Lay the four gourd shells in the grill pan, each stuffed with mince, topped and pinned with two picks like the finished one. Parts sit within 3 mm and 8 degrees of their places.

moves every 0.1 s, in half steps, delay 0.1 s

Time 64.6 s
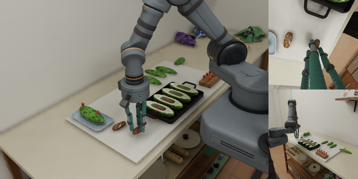C531 R500649439500600500594500533032e535528445

R541480553500462498500
R541486555500460498500
R540490557500460498500
R542492557500462500500
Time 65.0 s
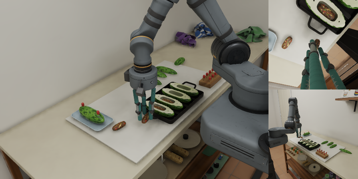C531 R508644450500600500581500558032e544524452

R542494557500462500500
R541494555502462498500
R541496555502460498500
R541496555500460500500
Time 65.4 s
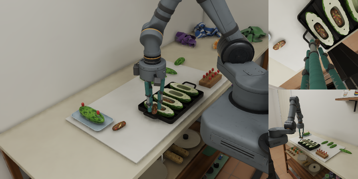C531 R515643461499600500565501576032e552522458

R544494557500462500500
R542494557502462498500
R542494557502460498500
R539496555500460498500
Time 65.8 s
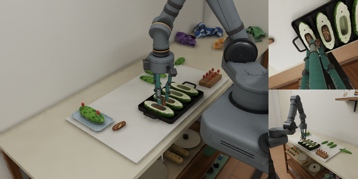C531 R524642473499600500540501592032e559520464

R541496555500462500500
R542496557502462500500
R542498557502460500500
R539502553500460498500
